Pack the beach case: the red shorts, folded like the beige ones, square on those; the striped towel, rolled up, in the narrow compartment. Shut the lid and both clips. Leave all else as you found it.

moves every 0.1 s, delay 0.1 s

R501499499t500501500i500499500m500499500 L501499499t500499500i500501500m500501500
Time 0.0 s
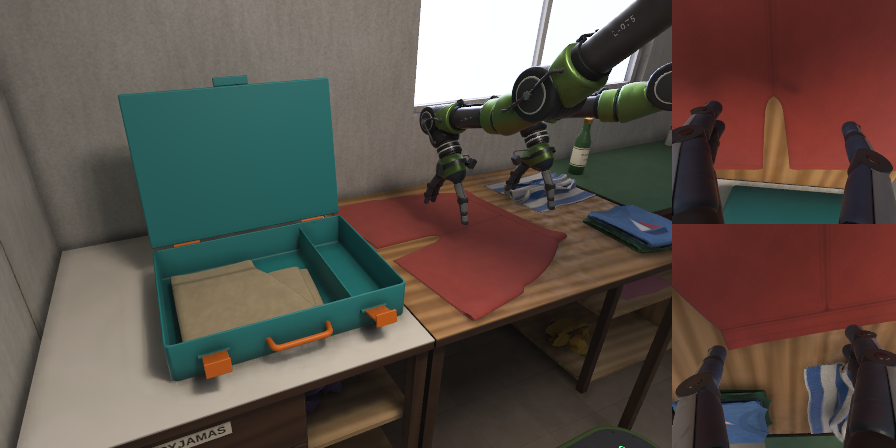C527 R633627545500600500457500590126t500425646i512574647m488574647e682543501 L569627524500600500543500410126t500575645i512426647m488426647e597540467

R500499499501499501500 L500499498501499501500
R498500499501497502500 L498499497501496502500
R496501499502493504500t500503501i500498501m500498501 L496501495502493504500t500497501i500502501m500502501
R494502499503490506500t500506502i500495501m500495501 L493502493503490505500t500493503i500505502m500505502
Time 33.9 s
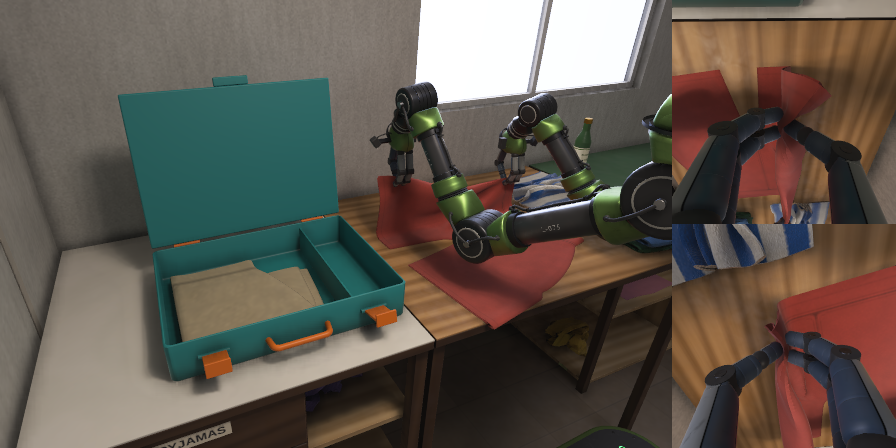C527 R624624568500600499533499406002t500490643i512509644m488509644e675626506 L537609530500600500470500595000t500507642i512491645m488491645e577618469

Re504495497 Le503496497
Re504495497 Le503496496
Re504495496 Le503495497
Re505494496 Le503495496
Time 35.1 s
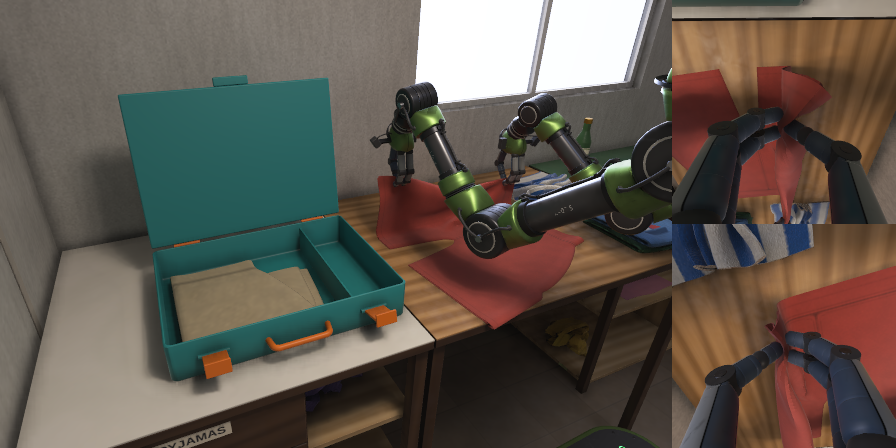C527 R624624568500600499533499406002t500491643i512509644m488509644e679618501 L537609531500600500470500595000t500507642i512491645m488491645e581612464

Re507485493 Le506487492
Re507484493 Le506487492
Re507484493 Le506486492
Re507483493 Le506486492
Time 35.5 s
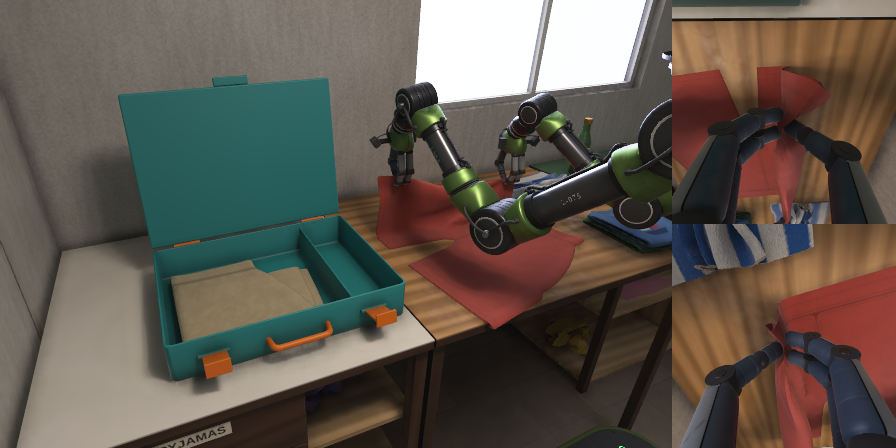C527 R624624568500600499533499406002t500491643i512509644m488509644e681613499 L537609530500600500470500595000t500507642i512491645m488491645e583608461

R501499500501500501500e507483494 Le506485492
Re507482494 Le506485492
Re506481494 Le506484492
Re506480495 Le506483492
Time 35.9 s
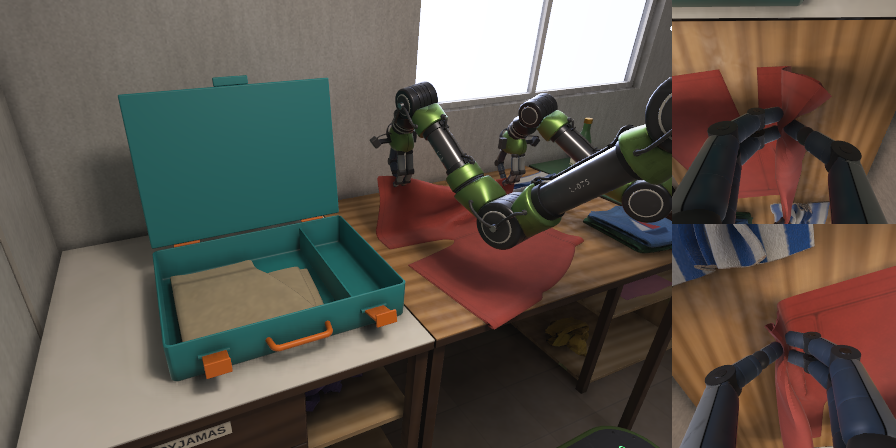C527 R624624568500600500533500406002t500491643i512509644m488509644e684608496 L537609531500600500470500595000t500507642i512491645m488491645e586603458

Re505480495 Le506483492
Re505480495 Le506483492
Re505479496 Le506482493
Re504478496 Le506482493
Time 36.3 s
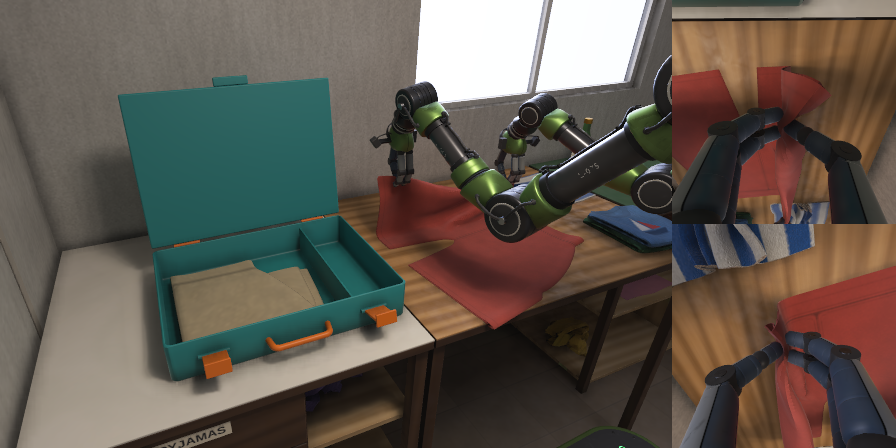C527 R624625568500600500533500406002t500491643i512509644m488509644e686601494 L537609531500600500470500595000t500507642i512491645m488491645e588597455

Re504478496 Le505481493
Re504478496 Le505481493
Re503478497 Le505481494
Re503478497 Le505481494
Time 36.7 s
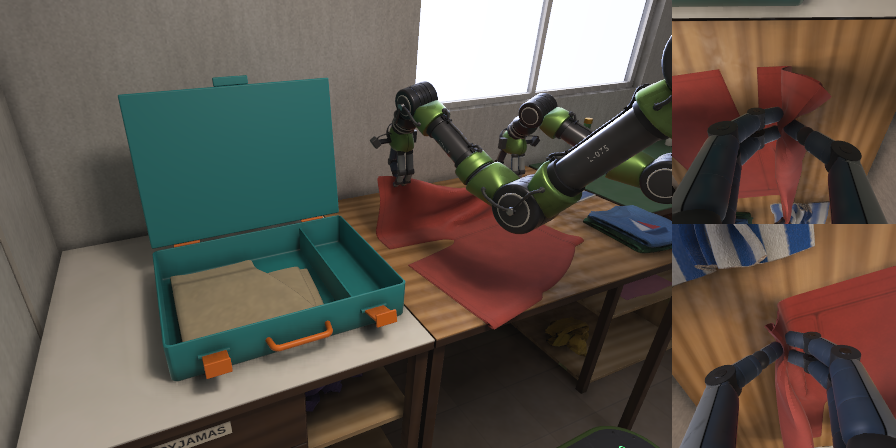C527 R624625568500600500533500406002t500491643i512509644m488509644e688594492 L537609531500600500470500595000t500507642i512491645m488491645e590591452

Re503477498 Le504480494
Re502476498 Le504479494
Re502476498 Le504478495
Re502476498 Le504478495
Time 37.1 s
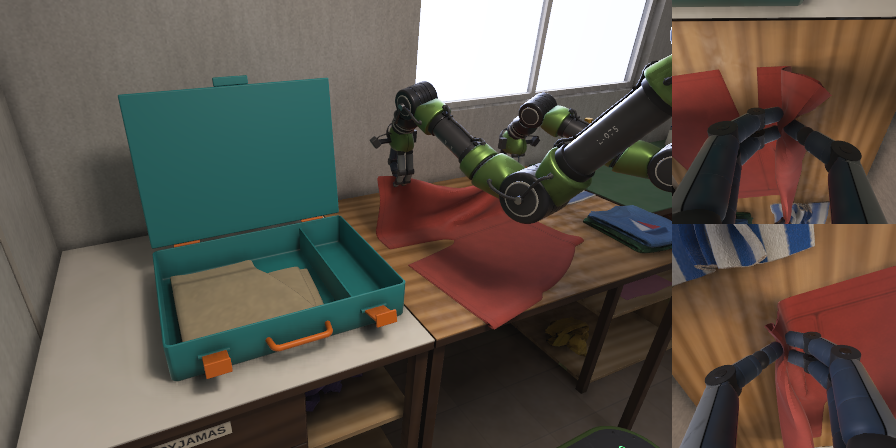C527 R624625568500600500533500406002t500491643i512509644m488509644e689586491 L537609531500600500470500595000t500507642i512491645m488491645e592584450

Re501475499 Le504478495
Re501474499 Le503477496
Re500474500 Le503477496
Re500474500 Le503477497
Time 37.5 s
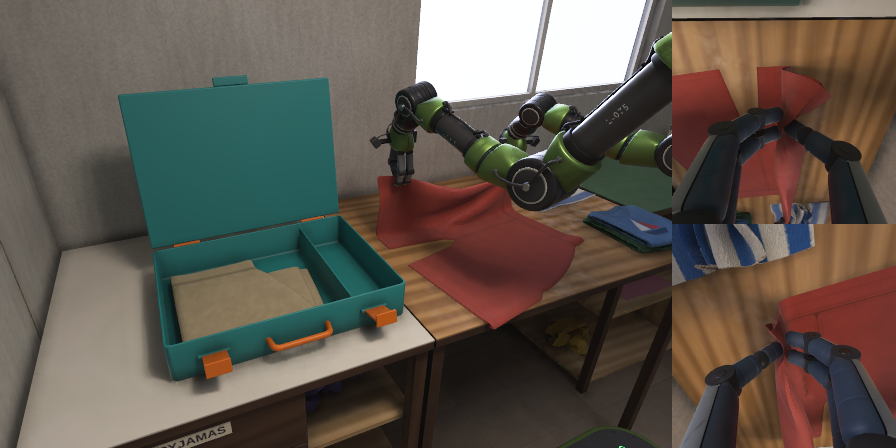C527 R624625568500600500533500406002t500491643i512509644m488509644e690578490 L537609531500600500470500595000t500507642i512491645m488491645e593576448

Re499474501 Le502477497
Re499474501 L501498499e502476498
Re499474502 Le502477498
Re498476502 Le501478499
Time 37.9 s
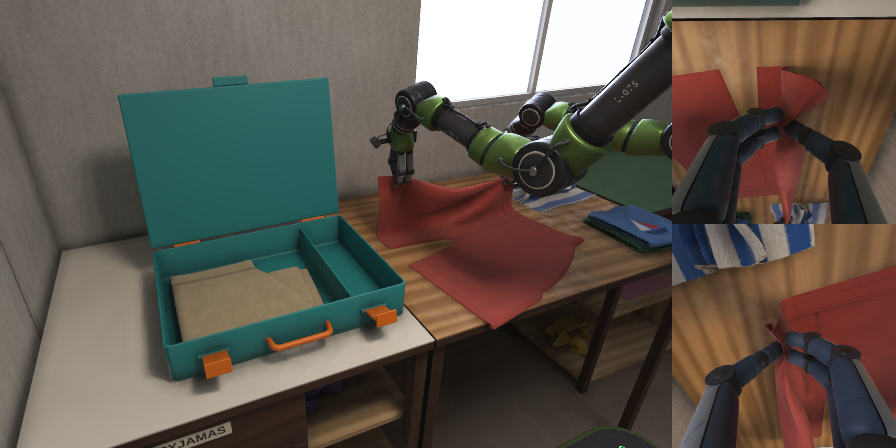C527 R624625568500600500533500406002t500491643i512509644m488509644e691569489 L537609531500600500470500595000t500507642i512491645m488491645e595568446

Re498478502 Le501481499
R501498499e498480503 Le500483500
Re497482503 Le500484500
Re497483503 Le500486500
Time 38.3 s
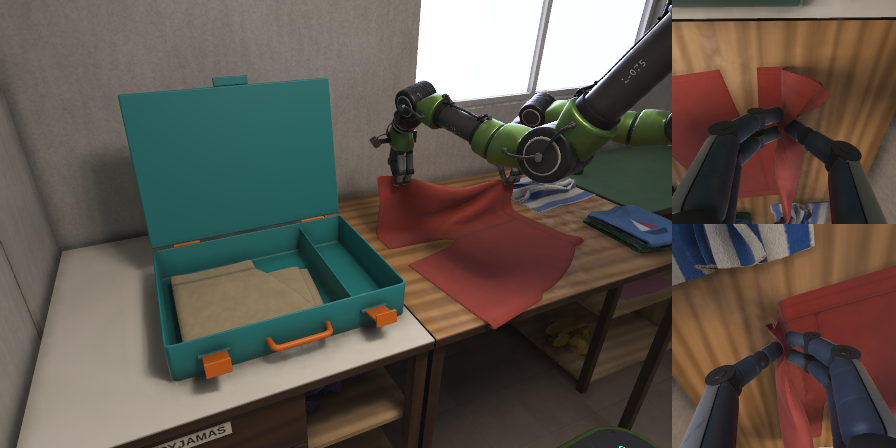C527 R624625568500600500533500406002t500491643i512509644m488509644e690561490 L537609531500600500470500595000t500507642i512491645m488491645e595561445

Re497485503 Le500487501
Re497486503 Le499488501
hold
Re497489503 Le499491501
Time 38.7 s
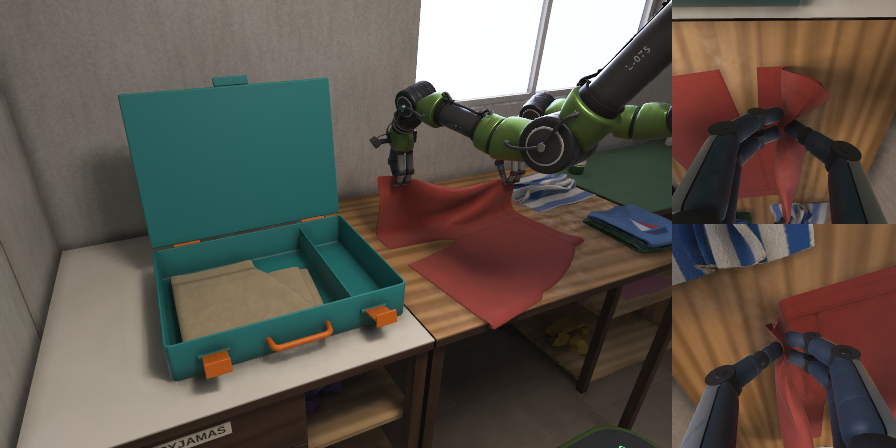C527 R624625568500600500533500406002t500491643i512509644m488509644e690556490 L537609530500600500470500595000t500507642i512491645m488491645e595557445

R502498499500500500500
L501497499
Re498494503 Le499495501
hold
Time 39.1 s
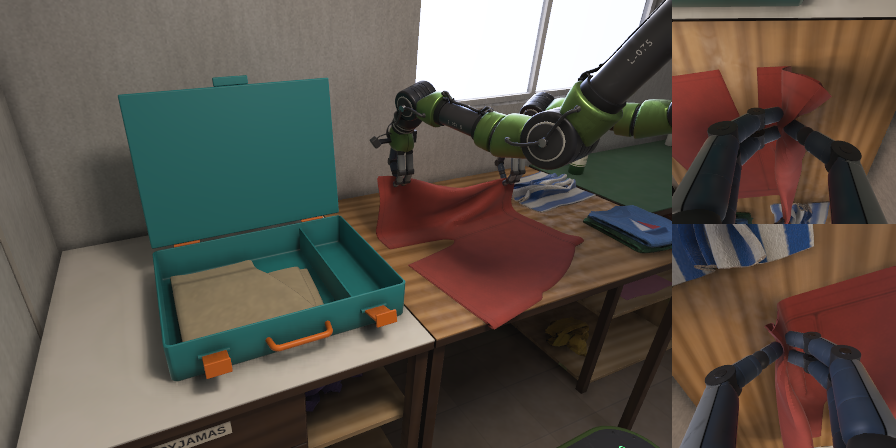C527 R624624568500600500533500406002t500491643i512509644m488509644e690554490 L537609530500600500470500595000t500507642i512491645m488491645e595555445

hold
hold
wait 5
B497500500
B486500500
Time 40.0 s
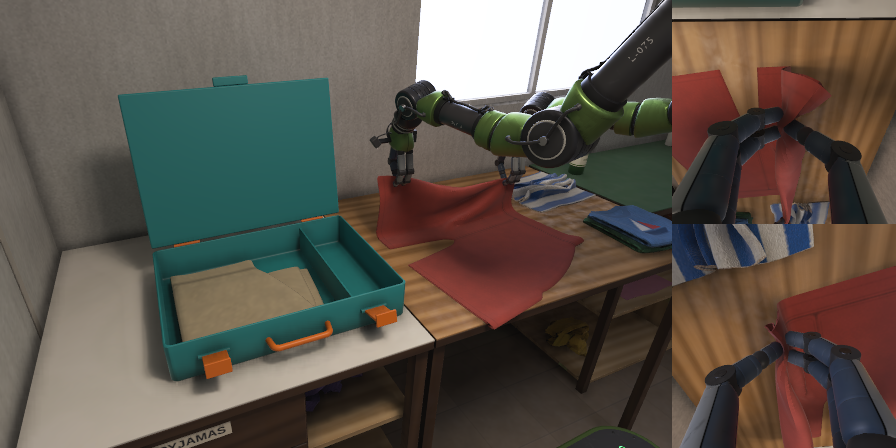C527 R624624568500600500533500406002t500491643i512509644m488509644e690553490 L537609530500600500470500595000t500507642i512491645m488491645e595554445

L502498499 B471500500
B458500499
B452500499
B454500500
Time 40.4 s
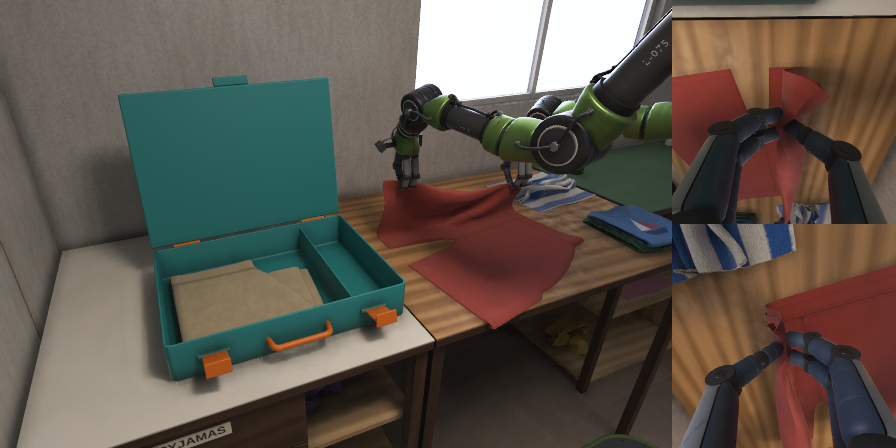C527 R628625560500600499533499406002t500491643i512509644m488509644e695553480 L541610522500600499470501595000t500507642i512491645m488491645e600554435

B466500500
B483500500
hold
hold
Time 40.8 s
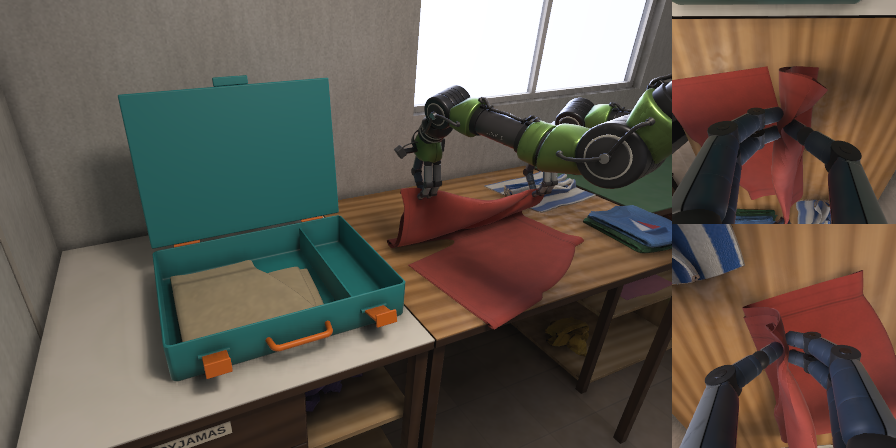C527 R636623543499600501533501406002t500491643i512509644m488509644e701552467 L549607505499600501470499595000t500507642i512491645m488491645e606554423

hold
hold
hold
hold
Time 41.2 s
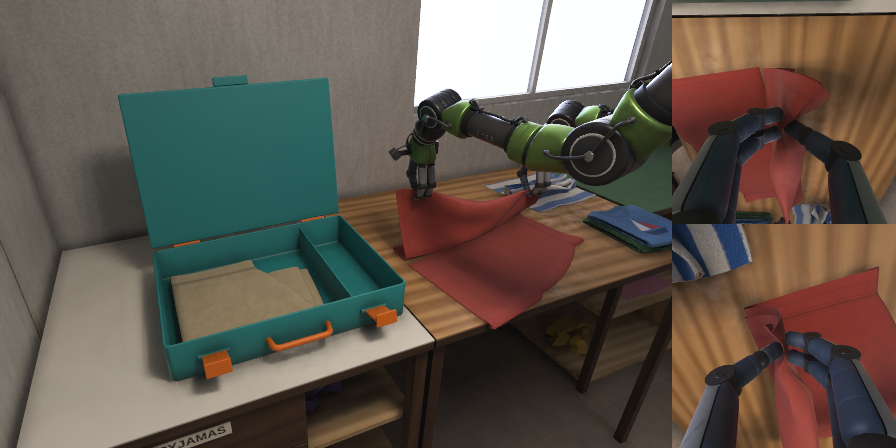C527 R634625547500600499533499406002t500491643i512509644m488509644e700553468 L547610510500600499470501595000t500507642i512491645m488491645e606554423

hold
hold
hold
hold
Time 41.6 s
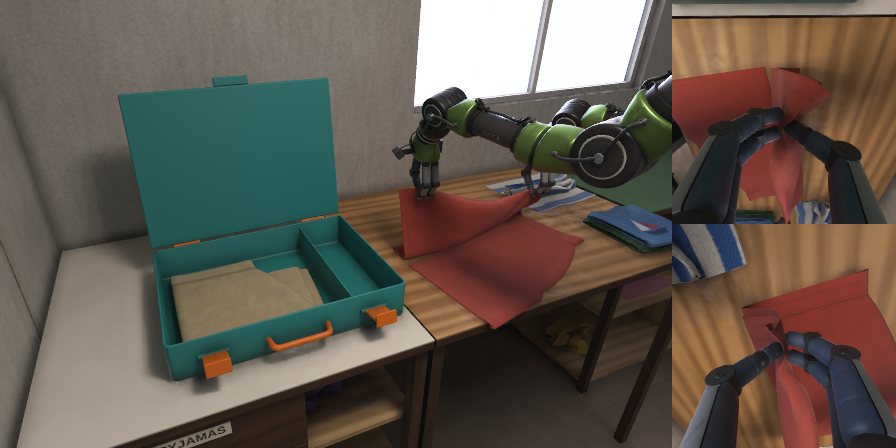C527 R635624545500600500533500406002t500491643i512509644m488509644e701553467 L548609507500600500470500595000t500507642i512491645m488491645e606554423

hold
hold
hold
L501498499
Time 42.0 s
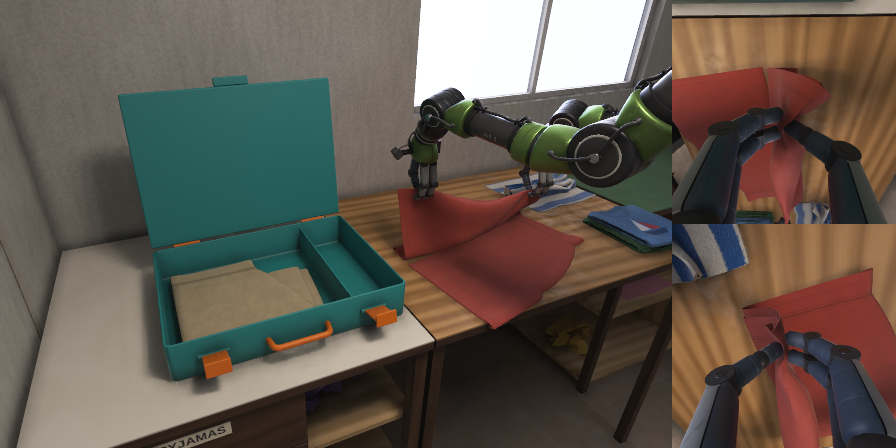C527 R635624546500600500533500406002t500491643i512509644m488509644e701553467 L547609508500600500470500595000t500507642i512491645m488491645e606554423

hold
hold
hold
R501499500
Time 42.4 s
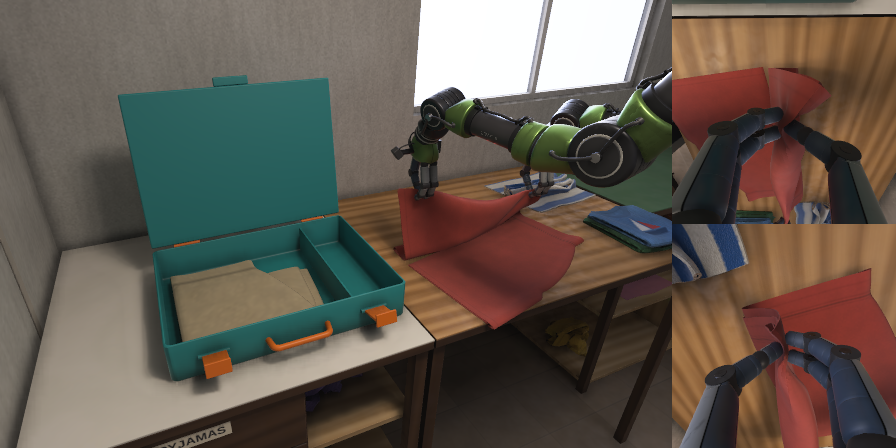C527 R635624545500600500533500406002t500491643i512509644m488509644e701553468 L547609508500600500470500595000t500507642i512491645m488491645e606554423

hold
hold
hold
hold
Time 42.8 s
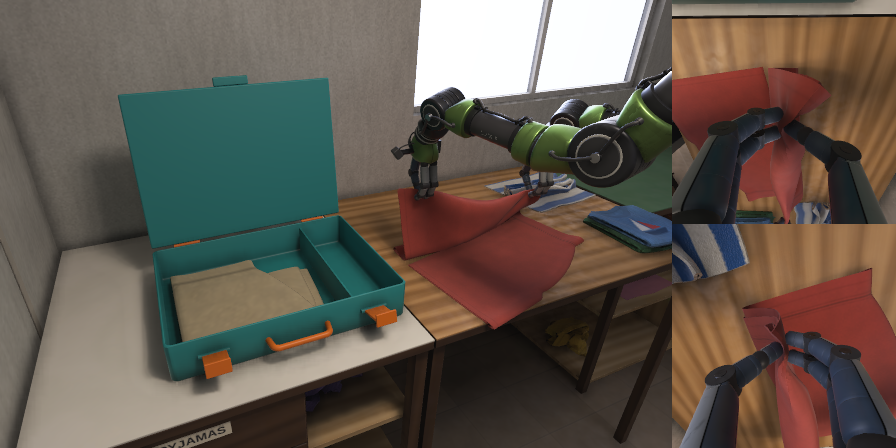C527 R635624546500600500533500406002t500491643i512509644m488509644e700553468 L547609508500600500470500595000t500507642i512491645m488491645e606554423

R502499498 L504499496
R504499496502499501500 L507499491502499501500
R506500493503499501500 L511499484503499501500
R508500491504498502500 L514499478504498502500
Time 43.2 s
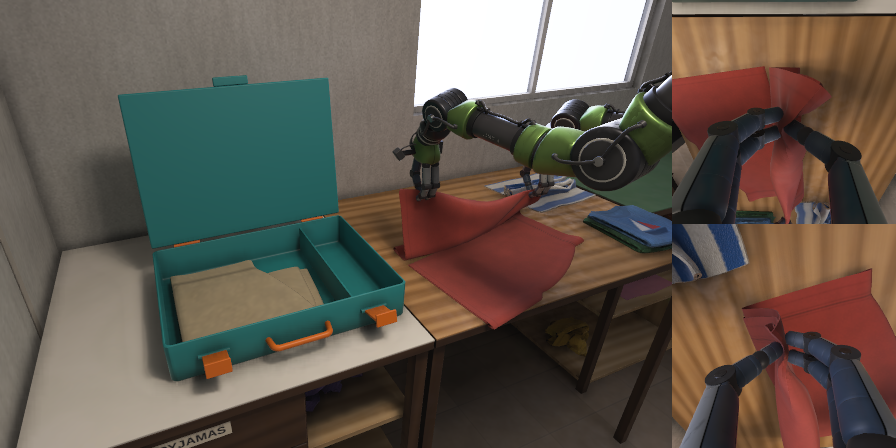C527 R635624545499600501534501406002t500491643i512509644m488509644e701553467 L549609507499600501469499595000t500507642i512491645m488491645e607555421

R509501489504498502500 L518500471504498502500
R510503487505497502500 L521501467505497502500
R511504486505497502500 L522502465505497502500
R511505485506497502500 L522503464505497502500
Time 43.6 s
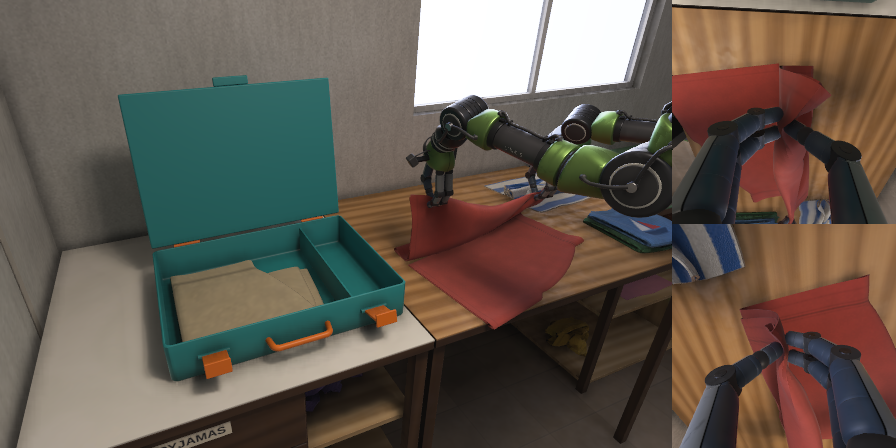C527 R638625542497600506536507407002t500491643i512509644m488509644e706557462 L555609497497600506467493594000t500507642i512491645m488491645e615561411

R511506485505497502500 L521507464505497502500
R510508485505497502500 L521511465505497502500
R510509485505498502500 L519516467505498502500
R509509486505498502500 L519520468504498502500
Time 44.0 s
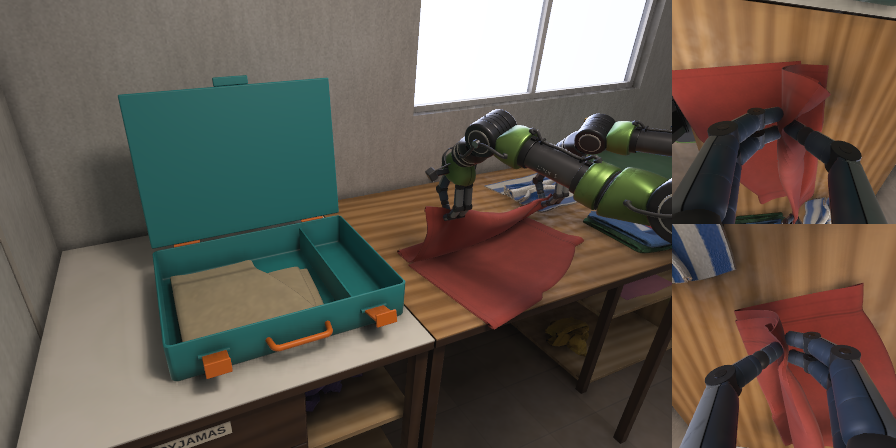C527 R641628537494599512539514409001t500491643i512509644m488509644e712561455 L562612485494599513464486592000t500507642i512491645m488491644e626566397

R509510486504498502500 L518523469504498501500
R508511487504498502500 L518524470504498501500
R508512487504498502500 L517524471504498501500
R508512488504498501500 L517524471503498502500
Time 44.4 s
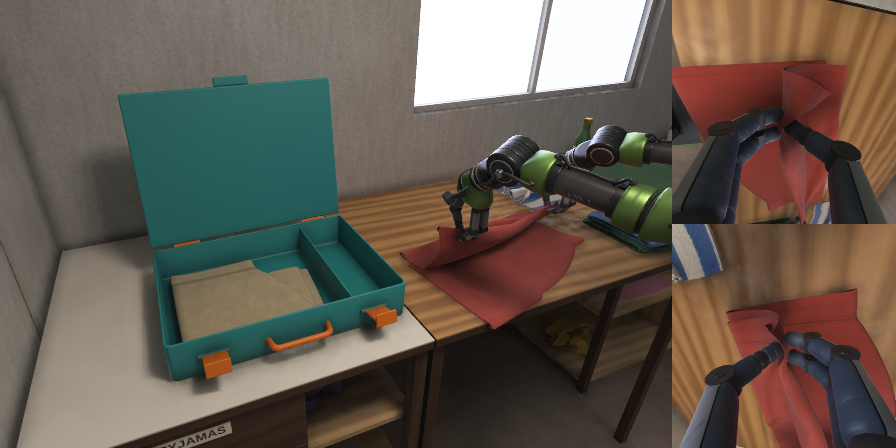C527 R644632532492598517541519411001t500490643i512509644m488509644e717564449 L568620474492598518462481590000t500507642i512491645m488491644e635567385

R508512488503498501500 L517525471503498502500
R507512489503498501500 L517526471503498501500
R507513489502498501500 L516527472
R507513490502498501500 L515527473502498501500
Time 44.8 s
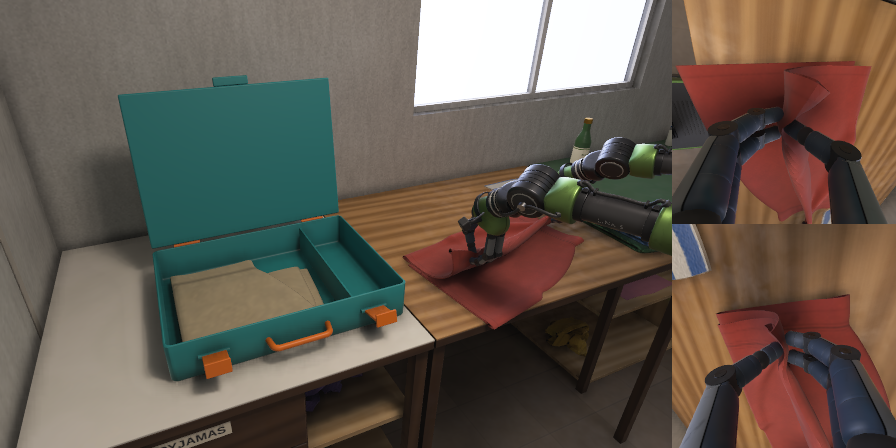C527 R646636528490597521543523413001t500491643i512509644m488509644e721565445 L573630465490597521460477589000t500507642i512491645m488491644e644567376

R506512492502499501500 L514525477502498501500
R505511493502499500500 L512522480
R503508495 L509517485502499500500
R503506496501499500500 L506512489
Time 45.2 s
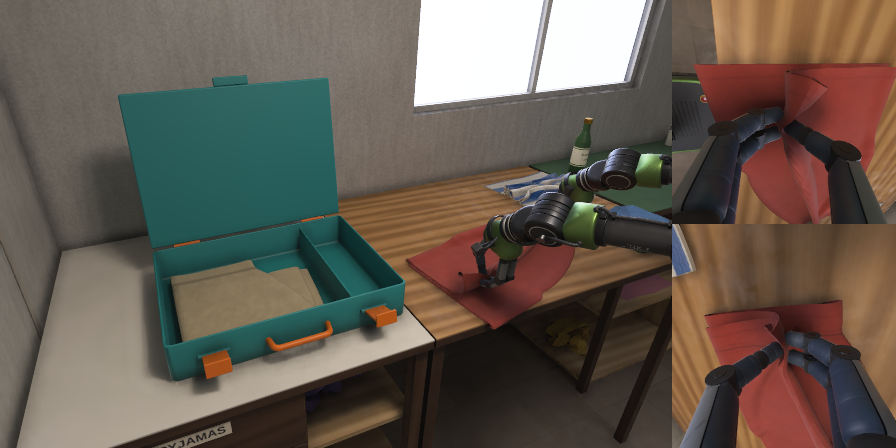C527 R648640526489597523544525414001t500491643i512509644m488509644e723566443 L578638457489597523459475587000t500507642i512491645m488491644e650565370

L504507493
hold
hold
hold
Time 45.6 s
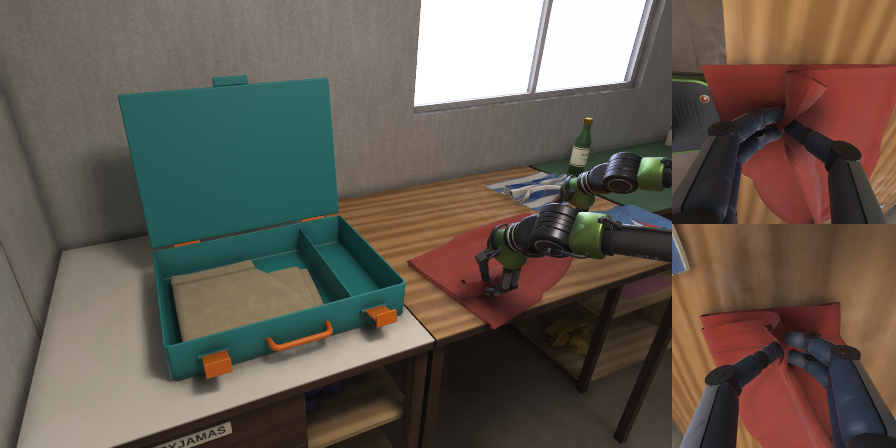C527 R648642525489597523545526414001t500491643i512509644m488509644e724566442 L579641455489597524458474587000t500507642i512491645m488491644e652565369

hold
hold
L500499500
hold
hold
L500500499
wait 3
R502501497498500499500 L502501496498500499500
R502503496496500498500 L503504493495500498500
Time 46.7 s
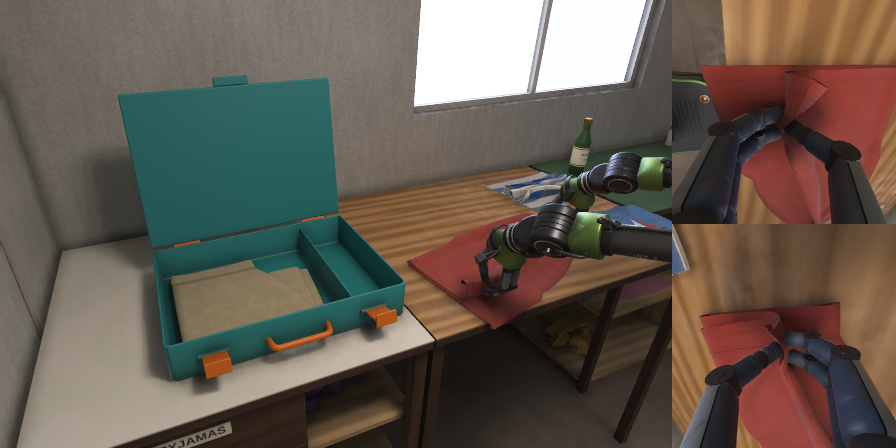C527 R648642525489597523545526414001t500491643i512509644m488509644e724566442 L579641455489597524458474587000t500507642i512491645m488491644e652565369

R503503495495501498500 L504504492494500498500
R502502495495501498500t500515492i500489495m500488495 L503503493495501498500t500485492
R503500495496501499500t500511495i500492497m500492497 L503502494496501498500t500490496i500509497m500509497
R502500496496501499500t500509497i500494498m500493498 L503501495496501498500t500501501i500499500m500499500
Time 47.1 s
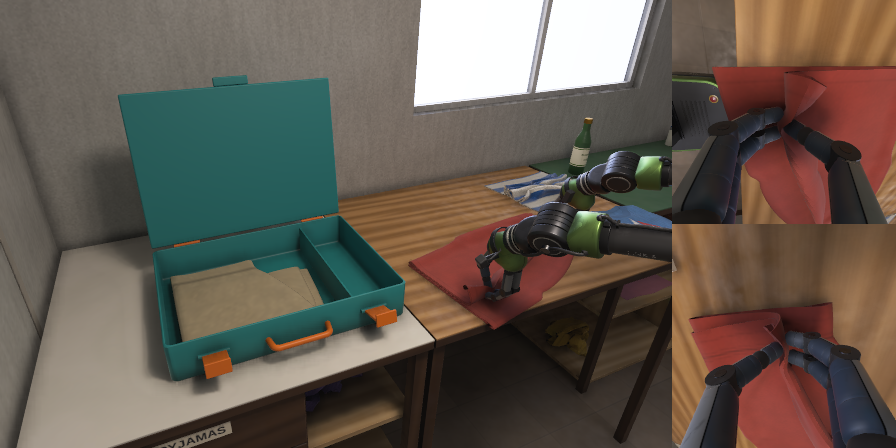C527 R649643523491598518545520413001t500490643i512509644m488509644e723566443 L580643453491598518458480589000t500507642i512491645m488491644e651565370

R503500496496501498500t500506498i500497499m500496499 L504501495496501498500t500509503i500494502m500493502
R503500496496501498500t500497501i500504501m500503501 L503500495496501499500t500511503i500492502m500491502
R504500495496501498500t500490502i500509502m500508501 L504500495496501499500t500513502i500491501m500491501
R504500494497501499500m500508501 L504500494496501499500t500506501i500495500
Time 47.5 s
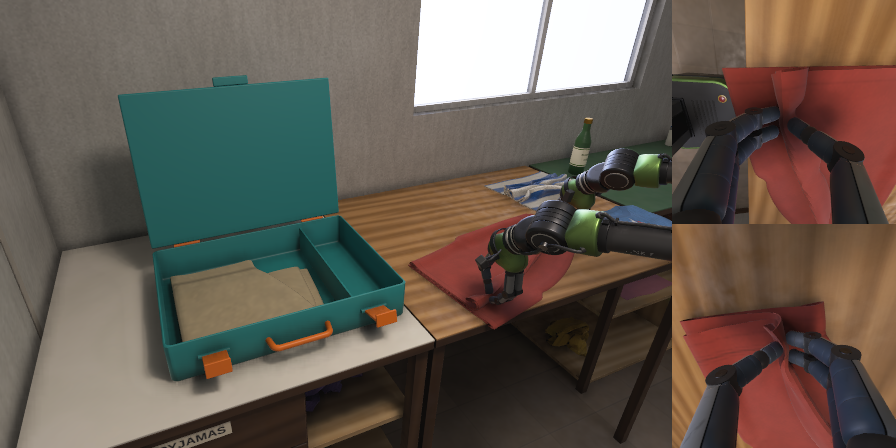C527 R650643522494599514544515412004t500490643i512511645m488510645e723566443 L581643451494599513459485590011t500515645i512486646m488486646e651565370

R503500494497501499500t500488502i500509501m500510501 L504501494496501498500t500505500i500495500m500495500
R504500494497501499500t500495501i500505500m500505500 L504501494495501498500t500503500i500495500m500496500
R503500494496501498500t500494500i500506500m500506500 L504500494495502498500t500504500i500495500m500495500
R504500493496502498500 L504500493495502498500t500504500i500496500m500496500
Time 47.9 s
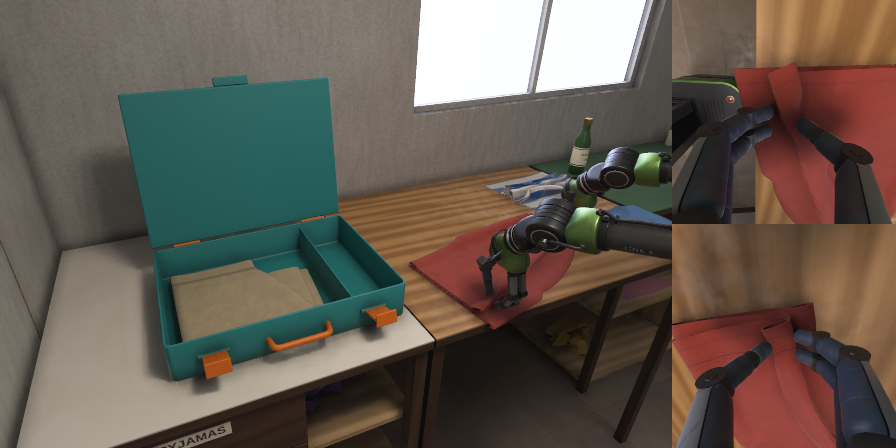C527 R651644520495599510543511411026t500478646i512520647m488521647e723566443 L582644449496600508460491591026t500523645i512479647m488479646e651565370

R504500492496502498500t500495500i500506500m500506500 L505500492496502498500t500505500i500495500m500495500
R505500492497502499500i500504500 L505501492496501498500
R505500491497501499500t500495500i500505500m500506500 L506501491495501498500t500505500i500495500m500495500
R505500491497501499500i500504500m500504500 L505500491495501497500i500496500m500496500
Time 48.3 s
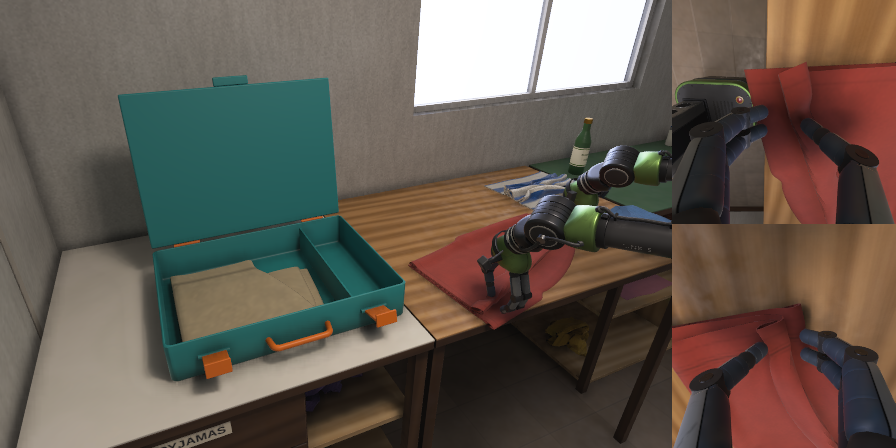C527 R652644518498600505542506409036t500473645i512526647m488526647e723566443 L583644446499600503462497592037t500528646i512474647m488474646e650565370

R505500490496501498500t500495500i500506500m500505500 L505500491495502497500t500505500i500495500m500495500
R505500489496502498500i500504500 L505500491495502497500i500496500m500496500
R508500485496503498500t500496500i500504500m500504500 L508499488493502497500t500504500i500496500m500496500
R510499481496503498500t500496500i500504500m500504500 L510498485491503496500t500504500i500496500m500496500
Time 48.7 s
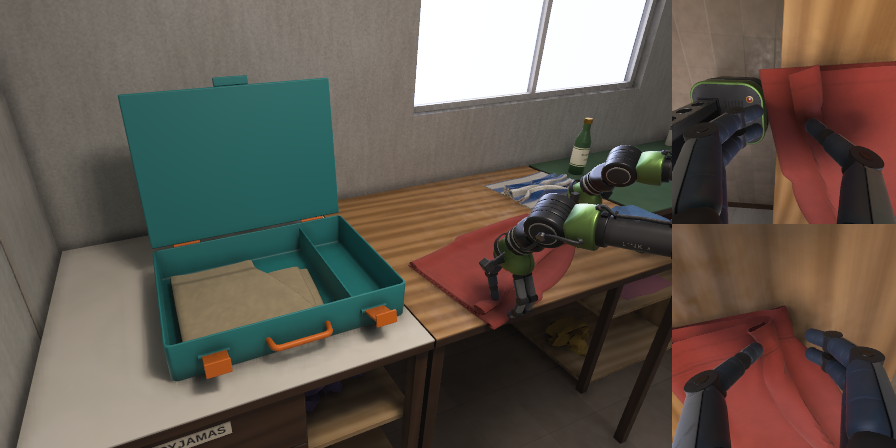C527 R654644514500600501540501408047t500467645i512532647m488531647e724566442 L585644443502600497463504593047t500533646i512469647m488469646e650565370

R511496478496505498500t500495500i500504500m500504500 L510494483489504494500i500496500m500496500
R510491479495507498500t500495500i500504500m500504500 L509490484487505493500t500503500i500496500m500496500
R505484484496508498500t500496500 L506484488488506493500
R501480489497507498500t500498500m500502500 L505480492490505494500t500502500i500498500
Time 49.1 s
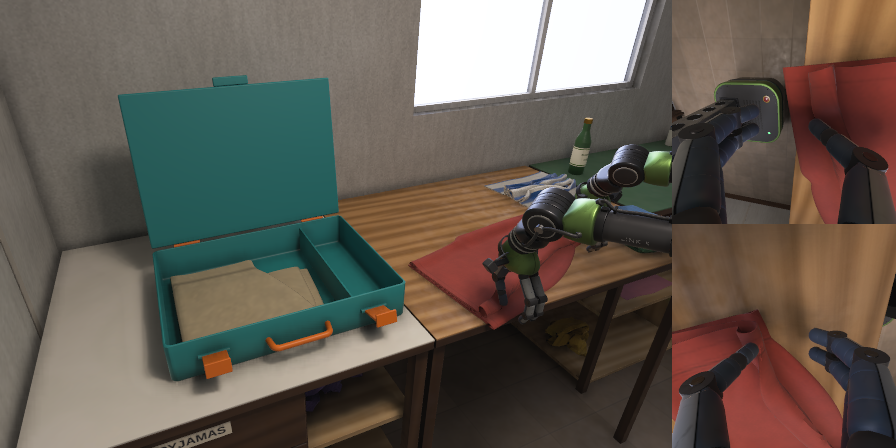C527 R657643507502600496535496406057t500462645i512536647m488536647e727567439 L588643438508598484468517593055t500537645i512464647m488464646e650565371

R498479493498506498500t500501500 L502480496493504496500
R498483496t500501500 L502484497495503497500
R499489497 L501490498497502498500
R499495499499501500500
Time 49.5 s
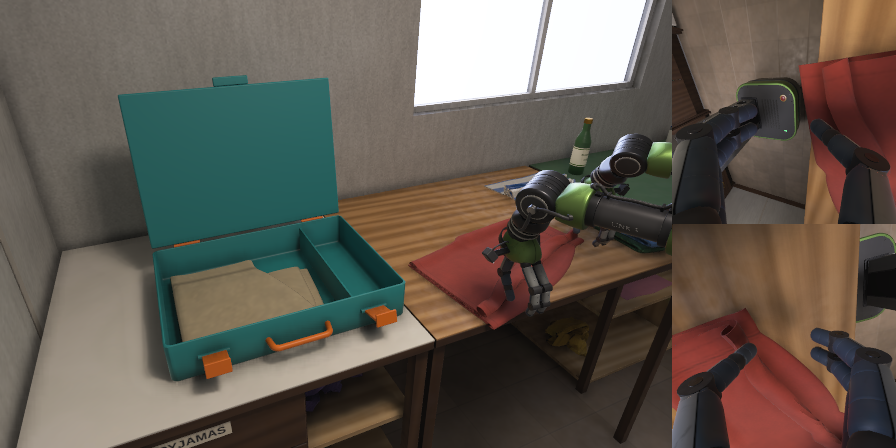C527 R657636504503600493527492404059t500461645i512537647m488537647e727567438 L590636436512596474475528592058t500538645i512463647m488463646e647566373

R500498499
hold
hold
hold
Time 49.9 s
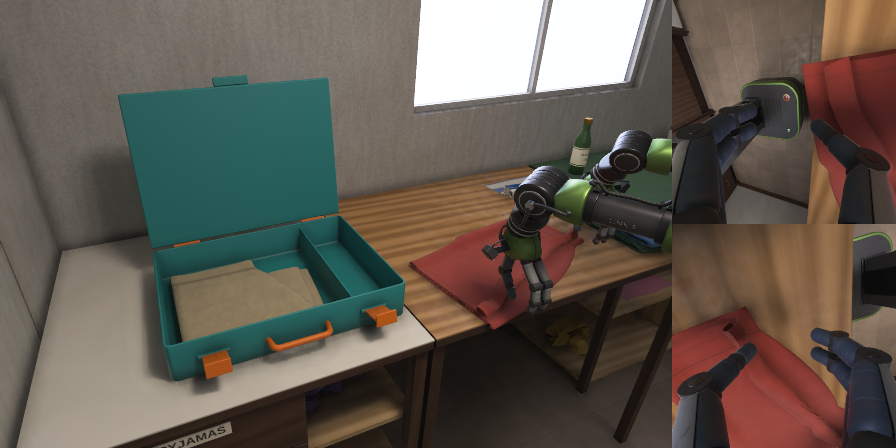C527 R657635504503600492526491404059t500461645i512537647m488537647e727567439 L590635435513595473476530592059t500539645i512463647m488463646e647566373

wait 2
R494498500499499500500 L501498506
R486496500497497499500 L501496514500501500500
R475494501495494498500 L501494525500502499500
R468493502492492498500 L501494532500502499500
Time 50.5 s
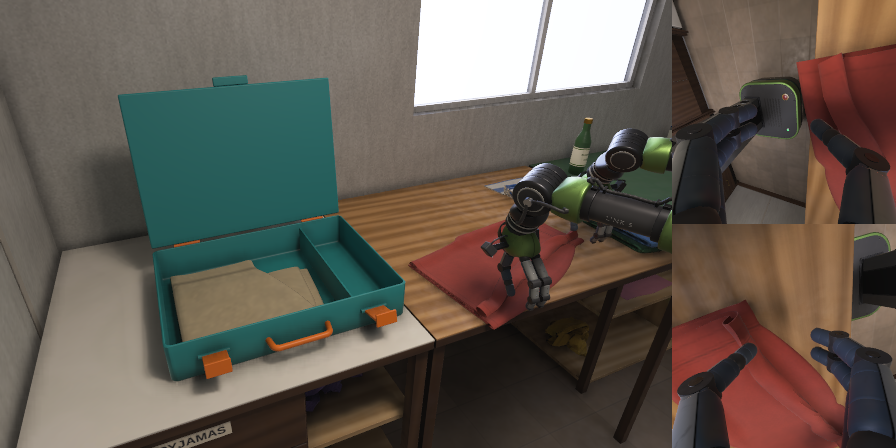C527 R654634504504599490528489405059t500461645i512537647m488537647e725566440 L590635438513595472476530592059t500539645i512463647m488463646e646566374

R463493502490491498500 L500494537500503499500
R462493502489491497500 L500495539500503499500
R462495503489490497500 L499496539501503499500
R462497504490490497500 L497498538501503499500
